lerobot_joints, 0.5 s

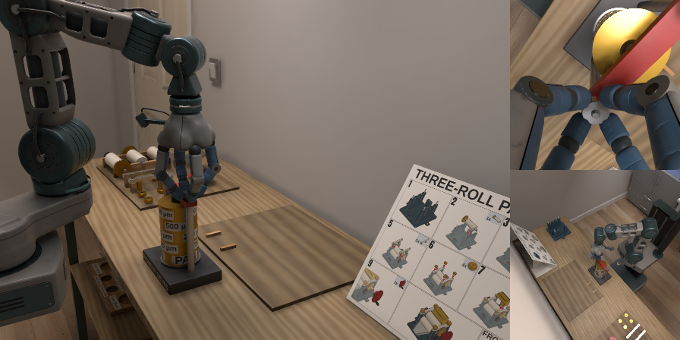R joints -31 69 -11 123 0 68 -33, 411 -74 210, 0 0 -100, 100 -7 0, 19, tips 0 -18 157, 19 0 157, 0 20 157, -19 0 157. Torso joints 592. Base. Camera 77 -904 562, 48 82 -33, 87 -50 1
{"j1.pos": -31.4, "j2.pos": 69.1, "j3.pos": -10.8, "j4.pos": 123.3, "j5.pos": -0.4, "j6.pos": 67.7, "j7.pos": -33.2, "grip.pos": 12, "thumb_x.pos": 0.0, "thumb_y.pos": -18.3, "thumb_z.pos": 157.0, "index_x.pos": 19.2, "index_y.pos": 0.0, "index_z.pos": 157.4, "middle_x.pos": 0.0, "middle_y.pos": 19.7, "middle_z.pos": 157.1, "ring_x.pos": -18.8, "ring_y.pos": 0.0, "ring_z.pos": 156.7, "t1.pos": 592.2, "forward.pos": 0.0, "left.pos": 0.0, "turn_left.pos": 0.0}

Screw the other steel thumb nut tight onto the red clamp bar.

{"j1.pos": -34.5, "j2.pos": 72.9, "j3.pos": -9.2, "j4.pos": 121.6, "j5.pos": -0.4, "j6.pos": 67.4, "j7.pos": 29.8, "grip.pos": 3, "thumb_x.pos": 0.0, "thumb_y.pos": -1.7, "thumb_z.pos": 148.1, "index_x.pos": -6.2, "index_y.pos": 0.0, "index_z.pos": 142.5, "middle_x.pos": 0.0, "middle_y.pos": -4.6, "middle_z.pos": 142.6, "ring_x.pos": 3.7, "ring_y.pos": 0.0, "ring_z.pos": 143.1, "t1.pos": 592.3, "forward.pos": 0.1, "left.pos": 0.0, "turn_left.pos": 0.0}
